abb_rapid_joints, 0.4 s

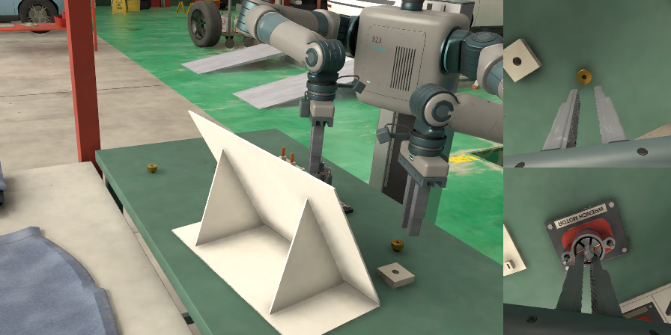R joints 100 1 -100 77 -78 83 -59, 619 99 103, 0 0 -100, 73 68 0, 10. L joints 71 50 -62 94 -102 104 -2, 635 366 57, 0 0 -100, -66 -75 0, 22. Torso joints 655. Camera 1553 751 564, -68 -62 -39, -69 73 5
T_ROB_R: MoveAbsJ [100.4,1.1,-100.5,77.2,-77.7,82.6,-58.8], vmax, fine, tool0;
T_ROB_R: g_MoveTo 10.5;
T_ROB_L: MoveAbsJ [70.6,49.9,-61.7,93.9,-101.8,103.6,-2.1], vmax, fine, tool0;
T_ROB_L: g_MoveTo 22.3;
Set_torso [655.0];

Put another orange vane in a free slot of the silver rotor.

T_ROB_R: MoveAbsJ [101.4,1.7,-99.7,78.2,-76.9,83.6,-60.0], vmax, fine, tool0;
T_ROB_L: MoveAbsJ [70.6,49.9,-61.7,93.9,-101.8,103.6,-2.0], vmax, fine, tool0;
